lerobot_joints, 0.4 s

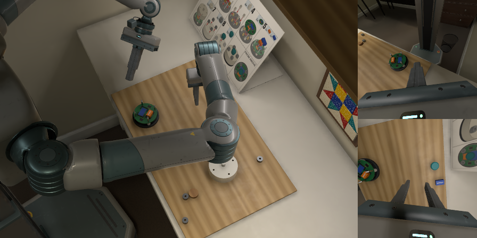R joints 80 26 -94 86 -98 82 0, 655 -125 83, -1 0 -100, 87 -49 -1, 52. L joints 84 30 -109 84 132 -80 -112, 497 109 103, -63 -31 -71, -43 90 0, 0. Torso joints 776. Base. Camera 34 -846 1534, 30 42 -86, 79 -61 -2
{"right_j1.pos": 80.0, "right_j2.pos": 26.1, "right_j3.pos": -93.6, "right_j4.pos": 86.1, "right_j5.pos": -98.3, "right_j6.pos": 81.8, "right_j7.pos": 0.1, "right_grip.pos": 40, "left_j1.pos": 83.9, "left_j2.pos": 29.9, "left_j3.pos": -109.0, "left_j4.pos": 84.1, "left_j5.pos": 131.7, "left_j6.pos": -79.8, "left_j7.pos": -112.0, "left_grip.pos": 0, "t1.pos": 776.1, "forward.pos": 0.0, "left.pos": 0.0, "turn_left.pos": 0.0}

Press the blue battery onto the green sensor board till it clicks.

{"right_j1.pos": 79.0, "right_j2.pos": 23.2, "right_j3.pos": -93.5, "right_j4.pos": 67.6, "right_j5.pos": -96.7, "right_j6.pos": 78.8, "right_j7.pos": -30.1, "right_grip.pos": 40, "left_j1.pos": 83.9, "left_j2.pos": 30.0, "left_j3.pos": -109.0, "left_j4.pos": 84.1, "left_j5.pos": 131.7, "left_j6.pos": -79.8, "left_j7.pos": -112.0, "left_grip.pos": 0, "t1.pos": 776.1, "forward.pos": 0.0, "left.pos": 0.0, "turn_left.pos": 0.0}
